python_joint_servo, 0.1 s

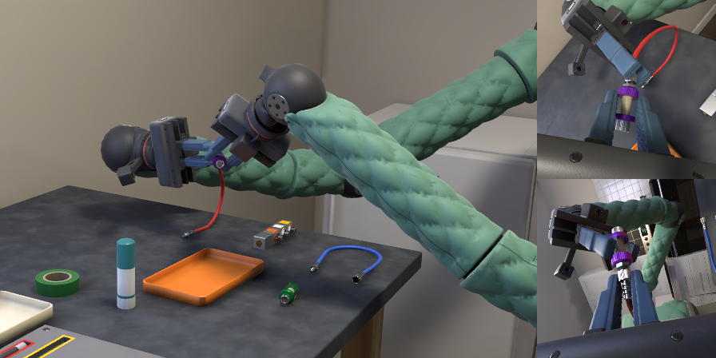R joints 56 3 -24 52 -55 109 24, 894 43 1011, -63 77 13, -17 3 -98, 12. L joints 50 28 -32 98 -107 74 -67, 897 87 1015, 35 -71 -61, -82 9 -57, 20. Torso joints 628. Camera 1173 1429 1352, -25 -93 -26, -97 25 4
right.servo_j([0.984, 0.044, -0.414, 0.901, -0.964, 1.909, 0.416])
right.gripper.move(0.012)
left.servo_j([0.876, 0.495, -0.563, 1.706, -1.871, 1.300, -1.169])
left.gripper.move(0.020)
torso.move(0.628)

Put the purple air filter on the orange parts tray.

right.servo_j([0.990, 0.057, -0.438, 0.908, -0.970, 1.901, 0.376])
right.gripper.move(0.000)
left.servo_j([0.874, 0.494, -0.563, 1.706, -1.870, 1.299, -1.171])
left.gripper.move(0.000)
torso.move(0.629)
